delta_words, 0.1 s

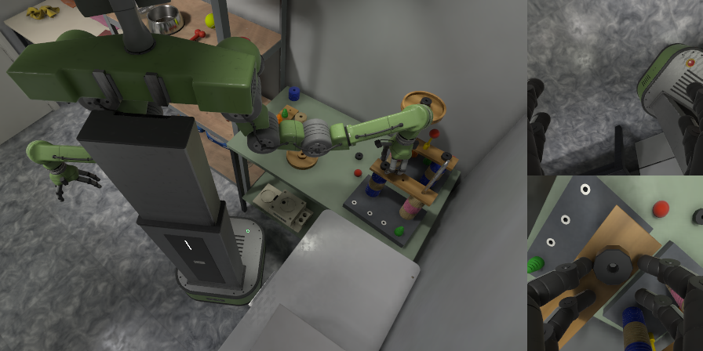R 437 978 666, -1 100 0, 2 0 100, 41, tips 18 -28 146, 18 29 147, -18 27 147, -18 -28 147. L -791 1100 657, 0 100 0, 91 0 40, 126, tips 18 74 147, 18 -74 147, -18 -74 147, -18 74 147. Base. Camera 1942, -3 84 54, 100 3 0

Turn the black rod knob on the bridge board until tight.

R left 2 away 8 ccw 30 close 1t500500500i500501500m500500500r500500500
